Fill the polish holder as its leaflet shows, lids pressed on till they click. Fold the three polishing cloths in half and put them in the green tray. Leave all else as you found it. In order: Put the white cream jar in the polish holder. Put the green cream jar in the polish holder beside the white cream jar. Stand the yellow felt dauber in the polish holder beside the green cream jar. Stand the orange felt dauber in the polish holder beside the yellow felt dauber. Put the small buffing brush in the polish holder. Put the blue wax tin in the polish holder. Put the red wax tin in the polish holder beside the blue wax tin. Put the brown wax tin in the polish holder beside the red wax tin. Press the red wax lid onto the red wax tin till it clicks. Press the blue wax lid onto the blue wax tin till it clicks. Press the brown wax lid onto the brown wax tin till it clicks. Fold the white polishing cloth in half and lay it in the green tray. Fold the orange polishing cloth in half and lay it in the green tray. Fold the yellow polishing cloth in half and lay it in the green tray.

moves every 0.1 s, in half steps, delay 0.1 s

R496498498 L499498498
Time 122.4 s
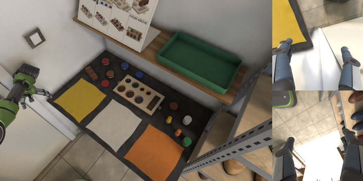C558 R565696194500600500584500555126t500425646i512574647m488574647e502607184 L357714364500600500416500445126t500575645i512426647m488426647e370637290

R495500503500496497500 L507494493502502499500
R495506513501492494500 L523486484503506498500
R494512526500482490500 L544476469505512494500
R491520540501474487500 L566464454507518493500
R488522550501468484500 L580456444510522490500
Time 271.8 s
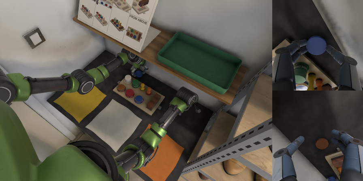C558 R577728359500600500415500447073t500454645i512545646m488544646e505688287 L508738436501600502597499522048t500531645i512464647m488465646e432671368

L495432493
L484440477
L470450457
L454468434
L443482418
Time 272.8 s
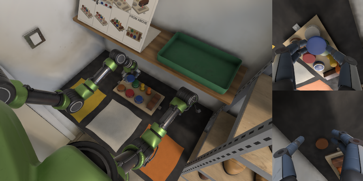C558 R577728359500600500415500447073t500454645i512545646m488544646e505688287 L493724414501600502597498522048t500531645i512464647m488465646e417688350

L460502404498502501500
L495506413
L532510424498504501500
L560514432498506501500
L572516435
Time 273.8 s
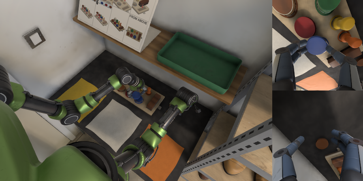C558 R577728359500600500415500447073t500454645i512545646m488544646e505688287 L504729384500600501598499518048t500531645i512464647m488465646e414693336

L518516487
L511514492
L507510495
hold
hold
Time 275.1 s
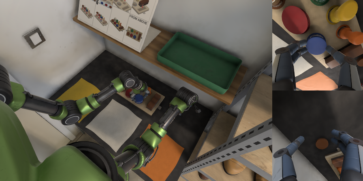C558 R577728359500600500415500447073t500454645i512545646m488544646e505688287 L508733382501600501598499518048t500531645i512464647m488465646e416693336

L497504500
L498506501
hold
L497504500
L497504500
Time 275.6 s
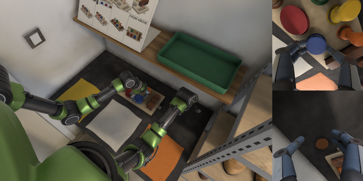C558 R577728359500600500415500447073t500454645i512545646m488544646e505688287 L508734382501600501598499518048t500531645i512464647m488465646e416693336

hold
hold
hold
L499502498t500479494i500518496m500519495
L499504498t500476493i500521495m500521495
L499506498t500475492m500522494
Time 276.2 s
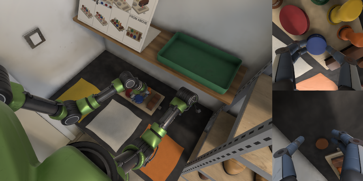C558 R577728359500600500415500447073t500454645i512545646m488544646e505688287 L508735382501600501598499518048t500531645i512465646m488465646e416693336

L499508498i500521495
hold
L497510500
L497512500
L497514500
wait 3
L497514500
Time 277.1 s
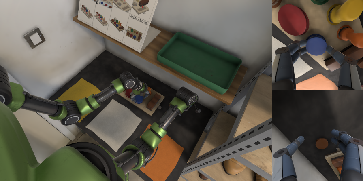C558 R577728359500600500415500447073t500454645i512545646m488544646e505688287 L508735382501600501598498518047t500530644i512465646m488466646e416693336

L496516498
L496518498
L496518498
L496520498
L496520498
L496522498t500475492i500521496m500521496
L496524498
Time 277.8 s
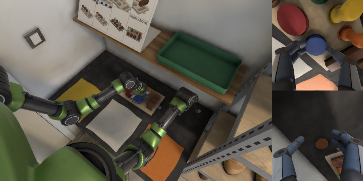C558 R577728359500600500415500447073t500454645i512545646m488544646e505688287 L509736382502600501598498518047t500530644i512464646m488465645e416693336

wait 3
L494518499t500479494i500519497m500520497
L494512499t500481495i500518497m500518498
L494508499t500482496i500517498m500517498
L496504498t500483496i500516498m500516498
L496500498t500484496i500515498
L496496498t500485496m500515498
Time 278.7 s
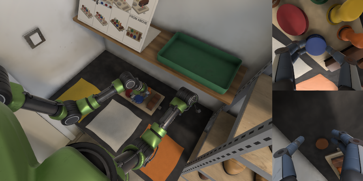C558 R577728359500600500415500447073t500454645i512545646m488544646e505688287 L509736382501600501598499518048t500529644i512464646m488464646e416693336

L496494498
L496492498t500485497i500514498m500514498
L497492500
L497490500
Li500513498m500513498
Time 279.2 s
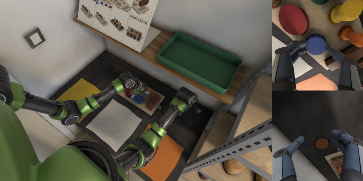C558 R577728359500600500415500447073t500454645i512545646m488544646e505688287 L508735382501600501598499518048t500530645i512464646m488465646e416693336

hold
hold
Lt500485496
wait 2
L499502498
L499504498
L499508498
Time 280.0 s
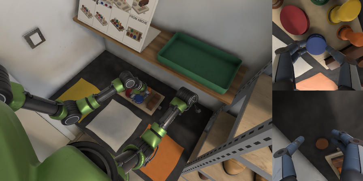C558 R577728359500600500415500447073t500454645i512545646m488544646e505688287 L508734382501600501598499518048t500530645i512464646m488465646e416693336

L497508500
L497508500
L497506500
L497506500
hold
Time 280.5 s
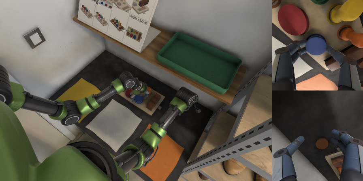C558 R577728359500600500415500447073t500454645i512545646m488544646e505688287 L508736382501600501598498518048t500530645i512464646m488465646e416693336

hold
Lt500493498i500507499m500507499
Lt500501500i500501500m500501500
Lt500501500i500499500m500499500
Lt500502500i500497500m500497500
Lt500503500i500496500m500496500
Lt500508500i500494500m500495500
Lt500508501i500497500
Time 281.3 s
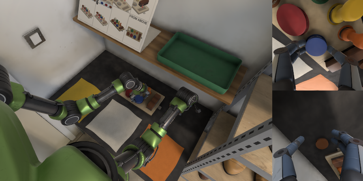C558 R577728359500600500415500447073t500454645i512545646m488544646e505688287 L508736382501600501598499518056t500534645i512461646m488461646e416693336

Li500501500m500500501
Li500502500m500501500
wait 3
L499490498t500502500i500498500m500498500
L499478498
L499464498
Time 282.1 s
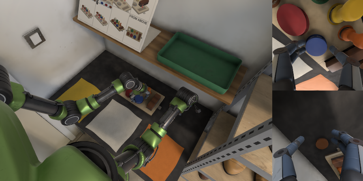C558 R577728359500600500415500447073t500454645i512545646m488544646e505688287 L508736382501600501598499518064t500541646i512460647m488460646e416693336

L492454499500502500500
L463448499500506500500
L430448500500514500500
L400458506500522500500
L384468512498530501500
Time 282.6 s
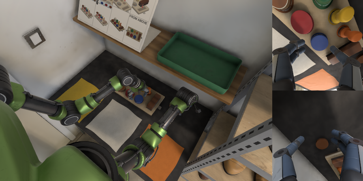C558 R578728359500600500415500447073t500454645i512545646m488544646e505688287 L504728382501600501599499515067t500543646i512458647m488458646e414694335

L378476517500534503500
L377480520500536503500
L377480520500536503500
L383482521500536503500
L410486528509534503500
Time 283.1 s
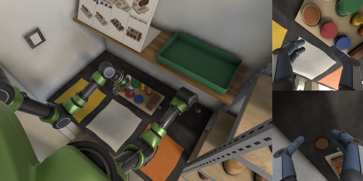C558 R577728359500600500415500447073t500454645i512545646m488544646e505688287 L480722385501600501600499492067t500543646i512458647m488458646e401697333

L443490540524534503500
L463494560542542505500
L470494577558550506500
R497500502 L471488584567558509500
R493500505 L473480584571562511500
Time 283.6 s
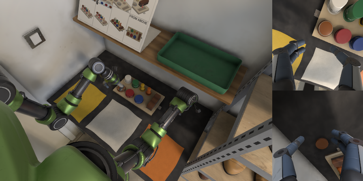C558 R577728359500600500415500447073t500454645i512545646m488544646e505688287 L467720396501598520593506465067t500543646i512458647m488458646e397698331

R490500510 L476472578571564514500
R486500512 L480468573570566517500
R485502513 L484464565567568519500
R484502516 L487462555566568522500
R484502516 L490462546564568526500
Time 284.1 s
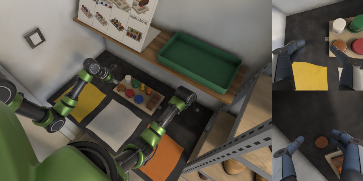C558 R575729361500600500415500447073t500454645i512545646m488544646e504688288 L462715413512578562568539438067t500543646i512458647m488458646e393699328

R484502516 L492460537564570529500
R484504516 L494462526559570532500
R484504516 L497466517556570534500
R484502516 L497470507555570537500
R484502516 L497476500552572539500
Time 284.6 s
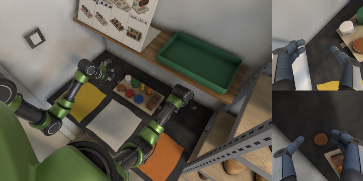C558 R573730365500600500415500447073t500454645i512545646m488544646e504687289 L461707421535551579525576440067t500543646i512458647m488458646e390699324

R484502516 L496480491551572542500
R481502515 L495484486548572545500
R484502516 L490492478545572547500
R484502516 L485502471540572550500
R484504516 L479508466538572554500
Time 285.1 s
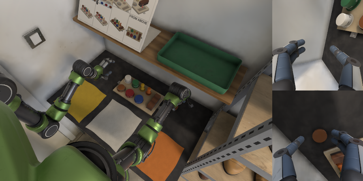C558 R569730368500600500415500447073t500454645i512545646m488544646e503687291 L461702420561538570475592471067t500543646i512458647m488458646e387700321

R485508513 L474514462536572555500
R488512511 L465520461533570558500
R490516507 L460524460530570557500
R492518506 L451528458527570559500
R492520503 L444532458523570562500
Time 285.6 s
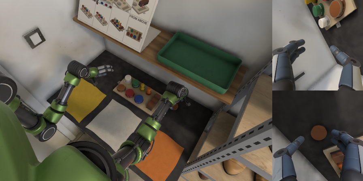C558 R567732371500600500415500447073t500454645i512545646m488544646e502687292 L456706412573550546438577516067t500543646i512458647m488458646e384700317

R494518502 L434534458520570564500
R496512501 L424534458517568566500
R497508500 L414532460514568569500
L407528460510566571500
L399526463508566570500
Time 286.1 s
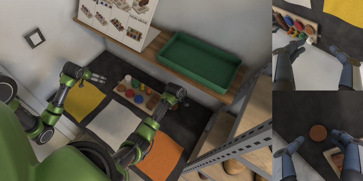C558 R566736372500600500415500447073t500454645i512545646m488544646e501687292 L442713403561577520430540559067t500543646i512458647m488458646e382700313

L394522464504566573500
R499498498 L388514468501564572500
L387506471498558570500
L401500476495548559500
L421500482496538547500
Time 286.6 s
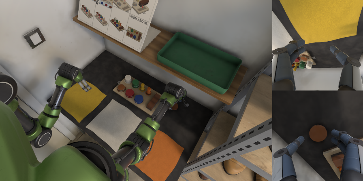C558 R566736372500600500415500447073t500454645i512545646m488544646e501687292 L420718396521598504452507588067t500543646i512458647m488458646e381699309

L450500488497524531500
hold
hold
hold
hold
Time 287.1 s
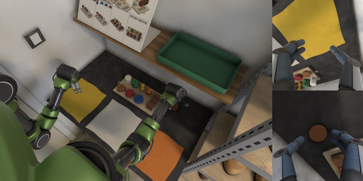C558 R566736372500600500415500447073t500454645i512545646m488544646e501687292 L409718394500600500467500595067t500543646i512458647m488458646e380699307

hold
hold
L500498497
L500500497
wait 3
R499504498
R499508498
R499516498
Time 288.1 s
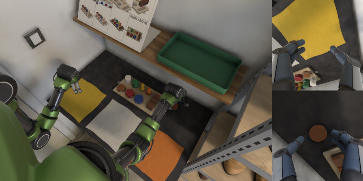C558 R566737372500600500415500447073t500454645i512545646m488544646e501687292 L409718394500600500467500595067t500543646i512458647m488458646e380699307

R499522498
R499524498
R499522498
R500516500
R500510500
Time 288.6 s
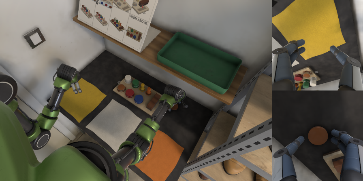C558 R566741372500600500415500447073t500454645i512545646m488544646e501687292 L409718394500600500467500595067t500543646i512458647m488458646e380699307

hold
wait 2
Rt500505500i500495500m500495500
hold
Rt500505500i500495500
Rt500505500i500495500m500495500
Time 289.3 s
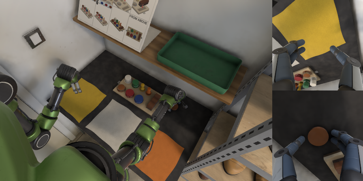C558 R566742372500600500415500447069t500457645i512543646m488543646e501687292 L409718394500600500467500595067t500543646i512458647m488458646e380699307

Rt500505500i500495500m500495500
Rt500505500i500495500m500495500
Rt500505500i500495500m500495500
Rt500505500i500495500m500495500
Rt500505500i500495500m500495500
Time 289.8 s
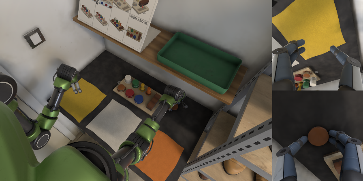C558 R566742372500600500415500447057t500464645i512538646m488538646e501687292 L409718394500600500467500595067t500543646i512458647m488458646e380699307

Rt500505500i500495500m500495500
Rt500505500i500495500m500495500
Rt500501500i500499500m500499500
Rt500507499i500496500m500496500
Rt500513497i500491499m500491499
Rt500516496i500488498m500488498
hold
Rt500515497i500486498m500486498
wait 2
R499498498
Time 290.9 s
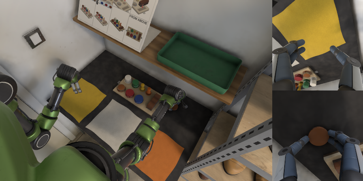C558 R566742372500600500415500447049t500468645i512535647m488535646e501687292 L409718394500600500467500595067t500543646i512458647m488458646e380699307

R499492498
R499486498
R499478498
R498462497
R494446495
R479438490500502500500
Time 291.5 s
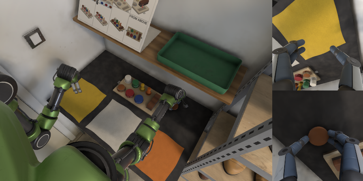C558 R566739372500600500415500447049t500468645i512534647m488534647e501687292 L409718394500600500467500595067t500543646i512458647m488458646e380699307

R460442484
R434458478500504500500
R412476471500506500500
R397488467500508500500
R391494466500508500500
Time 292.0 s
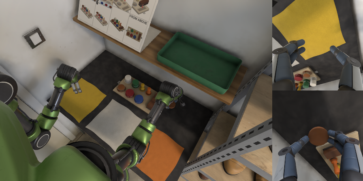C558 R557729369501600500414501449049t500468645i512534647m488534647e496690288 L409718394500600500467500595067t500543646i512458647m488458646e380699307

R389496467498508501500
R390498472500508503500
R391498491
R393498511
R396500536
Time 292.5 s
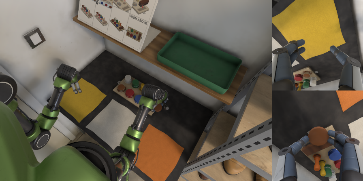C558 R534728363500600500411500453049t500468645i512534647m488534647e485695279 L409718394500600500467500595067t500543646i512458647m488458646e380699307

R400500552
R404500562500498500500
R406500565
R406500565500496500500
R406500565
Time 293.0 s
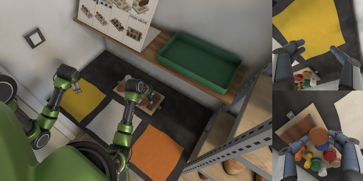C558 R514729374500600500412500453049t500468645i512534647m488534647e481694284 L409718394500600500467500595067t500543646i512458647m488458646e380699307

R406502565500496500500
R406500565 L500498497
R408500567501496502500
R410500567
R419502566
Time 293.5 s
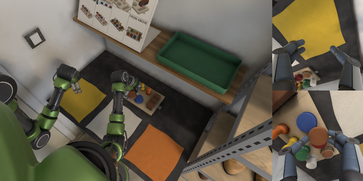C558 R495729388501600500413500451049t500468645i512534647m488534647e476690294 L409718394500600500467500595067t500543646i512458647m488458646e380699307

R430502564
R441502558
R452504553
R466510538
R479514522
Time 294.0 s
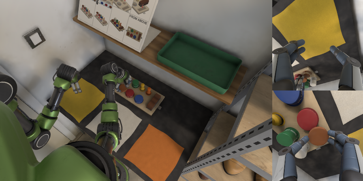C558 R480730401500600500413500451049t500468645i512534647m488534647e471683306 L409718394500600500467500595067t500543646i512458647m488458646e380699307

R490514510
R494512502
hold
R497502500
hold
